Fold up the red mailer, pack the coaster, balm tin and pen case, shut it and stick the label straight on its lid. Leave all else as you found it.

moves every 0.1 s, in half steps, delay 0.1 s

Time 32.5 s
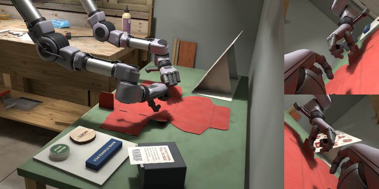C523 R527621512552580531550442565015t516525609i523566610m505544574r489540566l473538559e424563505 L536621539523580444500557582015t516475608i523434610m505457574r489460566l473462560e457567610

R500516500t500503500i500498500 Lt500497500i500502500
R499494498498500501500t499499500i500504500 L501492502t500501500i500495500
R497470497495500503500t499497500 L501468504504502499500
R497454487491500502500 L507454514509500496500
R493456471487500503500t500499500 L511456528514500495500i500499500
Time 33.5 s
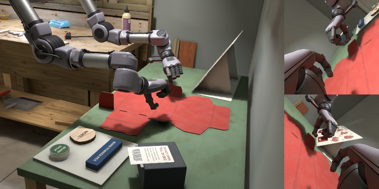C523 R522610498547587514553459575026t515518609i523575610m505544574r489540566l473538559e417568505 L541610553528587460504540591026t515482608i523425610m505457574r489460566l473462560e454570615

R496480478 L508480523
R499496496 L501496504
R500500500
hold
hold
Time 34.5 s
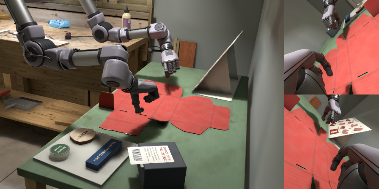C523 R506614484528596507558477578027t515517609i524576610m505544574r489540566l473538559e410570498 L536614574518595477502523597027t515482608i523425610m505457574r489460566l473462560e452572625

R424540453499498529500 L467540584519502522500
R425540455497498526500 L468540581517502521500
R430540459498498524500 L472540575516504519500
R448542470499498520500 L477542554513502514500
R470538482499498512500 L485538531508500508500
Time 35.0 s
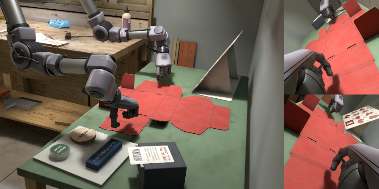C523 R486625473506600506560491580027t515517609i524576610m505544574r489540566l473538559e404570491 L527625594502600491501509600027t515482608i523425610m505457574r489460566l473462560e451572635

R489530493 L494530513
R498524501499500502500 L498522501
R504512509 L498512491
R502510515t500500499 L495504486
R502504515500500500500 L493500486502500501500
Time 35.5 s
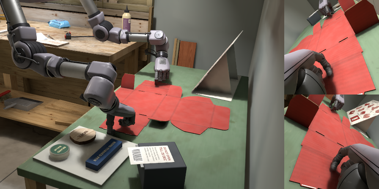C523 R485630474504600505560493580027t515517608i523575609m505544574r489540566l473538559e405570492 L526630595500600493501507600027t515483608i523425610m505457574r489460566l473462560e451572634

R502500515498500499500 L494498484502500499500
R503492513496500501500 L495492486504500499500
R505486514495500503500 L493486486504500499500
R507478514493500502500t501502499 L496478484507500498500
R508474517491500502500t502504499 L496476484509500496500t502496498
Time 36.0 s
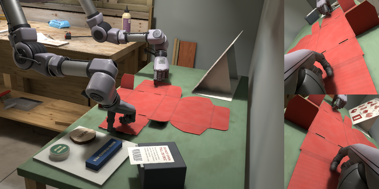C523 R486628476502600501560498580030t514514609i524576610m505544574r489540566l473538559e405571495 L525628593501600497501503600030t514486610i523425610m505457574r489460566l473462560e450573631

R507474519482500506500t502505498 L494476482518500494500
R509478521475500510500t503506498 L493478480527500491500t503494497
R510478525468500510500t503507497 L492478475532500490500t503493497
R511478530468500510500t503508497 L489478470532500490500t503493496
R511478536478502506500 L488476466522500494500t503492496
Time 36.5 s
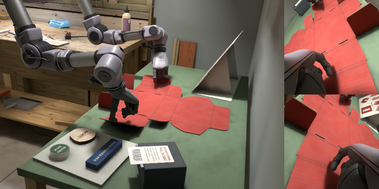C523 R487621478495598479559519579031t515513610i524576610m505544574r489540566l473538559e408573505 L525621590509598519501481598030t514486610i523425610m505457574r489460566l473462560e446574621

R512476540489502503500t503509496 L486476459511500497500t503492496
R513480545504500499500 L485480457496498501500
R514484547520500495500t502509496 L483486456482498506500t502493497
R512490547532500490500t501508497 L482492460470500511500
R510496540536500489500 L485496465463500513500t500496499
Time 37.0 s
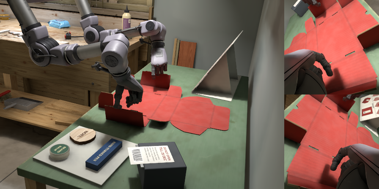C523 R490614488496598483559516579024t518521606i524576610m505544574r489540566l473538559e411573513 L522614580508598516501484599024t518479606i523425610m505457574r489460566l473462560e444574611

R508500533537500487500t499503500 L487498470463500513500t499498500
R506498524537502487500t499500501 L490498477464500511500t499500501
R497496495523502492500t498499502 L498496506475500508500t499501501
R488492466509500496500t498497502 L509492536t499502501
R481482456t498496503 L510482548t499502502
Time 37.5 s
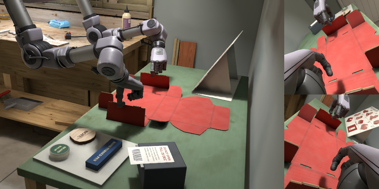C523 R491612490504600505560494580022t516522606i524576610m505544574r489540566l473538559e407573504 L520612578500600493502507600023t516479606i523425610m505457574r489460566l473462560e446575622

R477468463t499497502 L503470544t499502502
R474450487t500497501 L488450528t499503501
R473438507 L475440510t500502501
R481460509t500498500 L479460501
R493486502 L492486500
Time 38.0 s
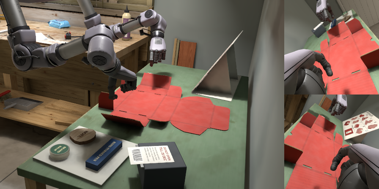C523 R485601487505600505560493580026t515518608i524576610m505544574r489540566l473538559e402573499 L518601584500600493501507600026t515482608i523425610m505457574r489460566l473462560e446575630

hold
R502500501
hold
hold
R543518495499500496500 L537518479500500494500
R584536489496500491500 L573536459499500489500
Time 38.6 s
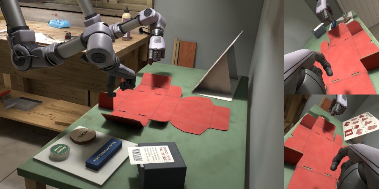C523 R484601487504600505560493580027t515517608i524576610m505544574r489540566l473538559e401573499 L517600585500600493502507600027t516482609i523425610m505457574r489460566l473462560e446575630

R603540486492500490500 L593540448499500487500
R599542487490500489500 L588542451500500485500
R592544487490500489500 L583544454502500486500
R586544488492500492500 L576544456501500488500
R562546494494500498500 L552546466503500495500
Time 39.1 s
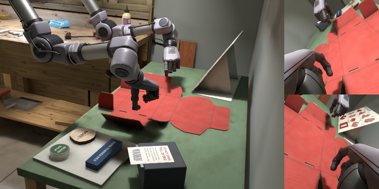C523 R508611483512599501559492580027t515517608i524576610m505544574r489540566l473538559e421564500 L539611573509599492502507600027t516482609i523425610m505457574r489460566l473462560e460566616

R533550499497502505500 L528550481506498502500
R514550504497502510500 L509548488509498506500
R508540508497500512500 L501540490509500506500
R507524514495500509500 L496524484507500504500
R507508519493500504500 L494510482508500500500
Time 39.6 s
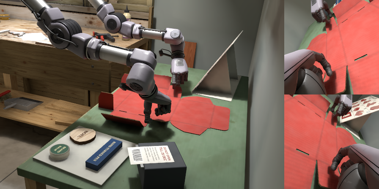C523 R518624484505600498559499580027t515517608i524576610m505544574r489540566l473538559e438548500 L546624567506600498502502600027t516482609i523425610m505457574r489460566l473462560e471555607

R504500522491500504500 L491498479509500498500
R507488520493500502500 L493488480509500498500
R506480522 L492478477
R507472520502500499500 L492472477496500501500
R506470522511500497500 L492470477486500505500
